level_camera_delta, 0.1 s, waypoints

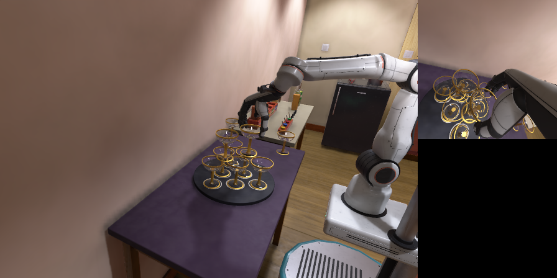R 205 395 987, 0 100 0, -53 0 85, 90, tips 21 11 177, 34 123 178, 9 122 178, -14 61 80, -31 59 73. Base. Camera 674, 2 42 91, 100 -5 0

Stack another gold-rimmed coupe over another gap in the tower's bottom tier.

R502513499500498500486t500516499i499491500m500492499r500500500l501500500 B500500500
